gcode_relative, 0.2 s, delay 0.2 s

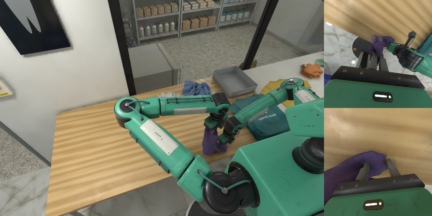R 390 -72 15, -3 7 -100, 28 -96 -8, 54. L 370 59 272, 2 -9 -100, 31 -95 9, 7. Base. Camera -24 441 990, 64 -19 -74, -30 -95 -2

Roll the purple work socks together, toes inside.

T1 G91 G1 X-0.4 Y2.2 Z0.0 A0.0 B0.0 C0.0 S45.5
T2 G91 G1 X0.0 Y0.0 Z0.0 A0.0 B0.0 C0.0 S7.1
